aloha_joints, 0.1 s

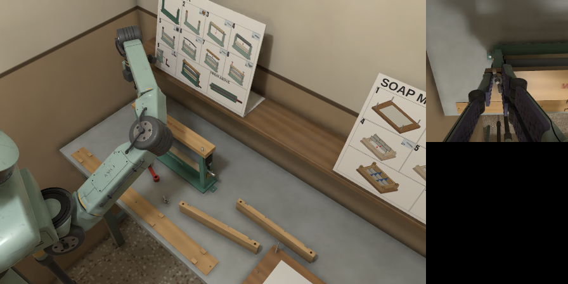R joints 4 119 -82 77 -63 103 65, 642 348 1040, 0 0 -100, 24 -97 0, 12. Torso joints 593. Base. Camera 340 -640 1911, 34 57 -75, 84 -54 -2
[0.066, 2.071, -1.432, 1.344, -1.101, 1.798, 1.127, 0.10, 0.593, 0.000, 0.000, 0.000]

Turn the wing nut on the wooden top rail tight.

[0.064, 2.057, -1.417, 1.345, -1.117, 1.809, 0.816, 0.00, 0.594, 0.000, 0.000, 0.000]
